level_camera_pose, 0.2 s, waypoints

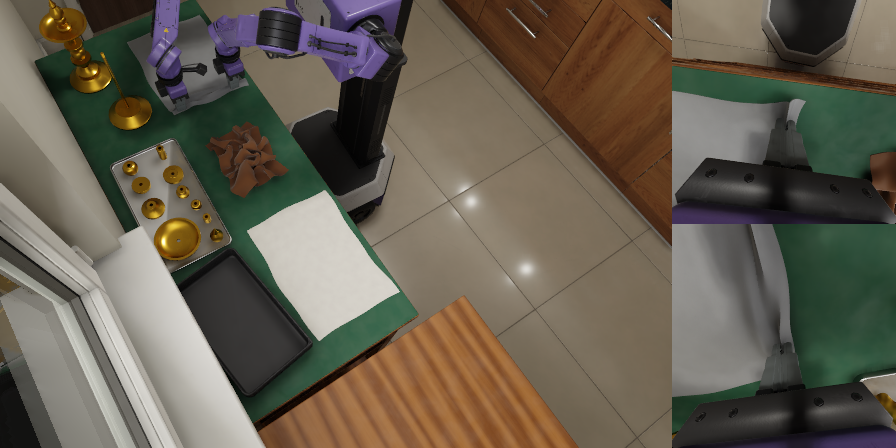R -380 1322 966, 0 100 0, 49 -1 -87, 3. L -230 1321 1056, 0 100 0, 50 0 -87, 2. Base. Camera 1335, 6 91 41, 100 -7 0
R405830492500600500549499413003 L443830514500600500550500413002 B500500500

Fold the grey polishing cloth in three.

R405831492500600500549500413005 L443831514500600500549500413000
